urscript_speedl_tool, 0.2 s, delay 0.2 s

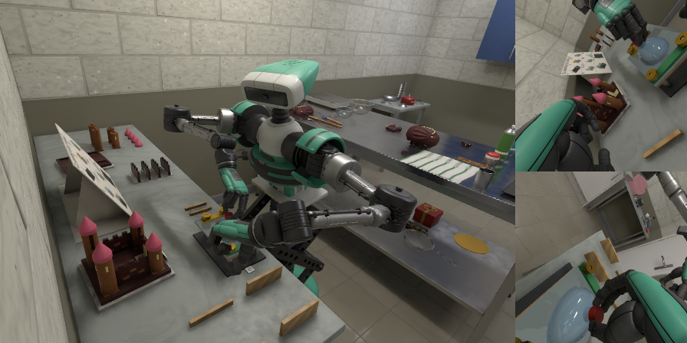R -49 528 756, -26 93 -27, 73 1 -68, 18, tips 15 29 124, 24 62 124, 6 62 125, -10 43 56, -22 41 51. L -46 471 489, -40 91 -13, 62 16 -77, 16, tips 17 -26 107, 17 -69 108, 6 -44 74, -10 -40 66, -21 -39 60. Base. Camera 658, 3 45 89, 100 -7 0

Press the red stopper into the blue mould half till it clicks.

speedl(in_tool([0.000, 0.000, 0.000, 0.00, 0.00, 0.00]), a=5) # right
rq_move(245) # right
set_thumb([-0.003, -0.018, 0.006]) # right
set_index([0.000, 0.008, 0.004]) # right
set_middle([0.000, 0.011, 0.006]) # right
set_ring([0.001, -0.003, 0.008]) # right
set_little([-0.001, 0.004, 0.005]) # right
speedl(in_tool([0.000, 0.000, 0.000, 0.00, 0.00, 0.00]), a=5) # left
rq_move(214) # left
set_thumb([0.000, 0.000, 0.000]) # left
set_index([0.000, 0.000, 0.000]) # left
set_middle([0.000, 0.000, 0.000]) # left
set_ring([0.000, 0.000, 0.000]) # left
set_little([0.000, 0.000, 0.000]) # left
set_base([0.000, 0.000, 0.00])
